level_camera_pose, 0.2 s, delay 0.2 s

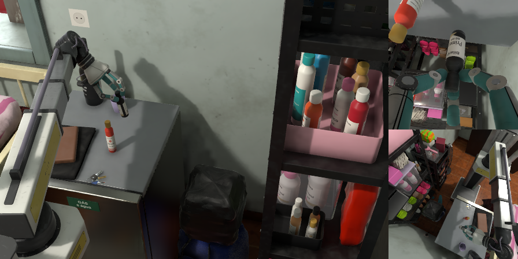R -303 1152 1419, 63 74 -23, 55 -23 80, 16, tips 0 -18 146, 15 9 146, -11 7 146. Camera 1350, -2 68 73, 100 3 0
R424788605563574477555477580016t500500500i500500500m500500500

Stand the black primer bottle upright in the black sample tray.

R424777605562575478556478580001t500508496i492490495m505497497
